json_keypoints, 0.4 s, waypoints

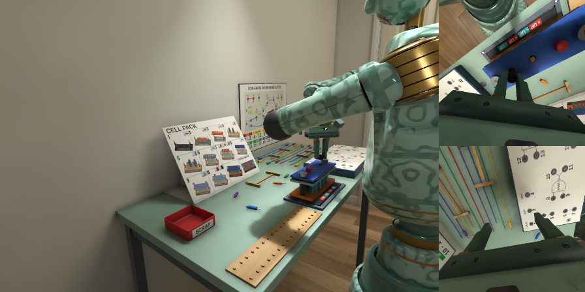R 421 -378 157, 0 0 -100, -99 12 0, 92. L 302 -76 130, 0 0 -100, 79 62 0, 18. Base. Camera 97 857 388, 57 -79 -22, -82 -58 -5
{"right": {"points": [420.9, -378.2, 277.2, 476.7, -385.1, 157.3, 365.9, -371.5, 157.0]}, "left": {"points": [302.0, -76.0, 249.5, 317.0, -64.4, 129.5, 286.8, -88.1, 129.5]}, "base": [0.0, 0.0, 0.000]}

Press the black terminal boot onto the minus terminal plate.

{"right": {"points": [421.0, -377.9, 277.3, 476.7, -384.9, 157.4, 365.9, -371.3, 157.1]}, "left": {"points": [302.0, -76.4, 240.8, 309.8, -70.5, 120.8, 294.0, -82.8, 120.8]}, "base": [-0.1, -0.1, 0.000]}
